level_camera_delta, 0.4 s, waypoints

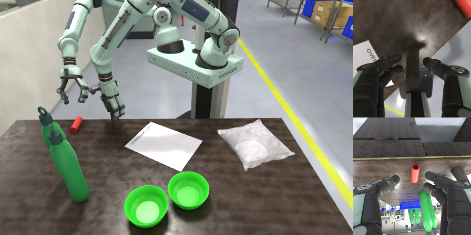R -538 613 976, 10 80 -59, 99 -12 -1, 58, tips 0 -41 177, 15 39 178, -15 39 178. L -312 620 875, 0 100 0, -71 0 71, 49, tips 0 37 177, 15 -35 178, -15 -35 178. Camera 715, -1 60 80, 100 1 0

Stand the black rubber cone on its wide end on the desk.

R500500500500500500499t500500500i500500500m500500500 L501438500500500500521t500510500i500489500m500489500
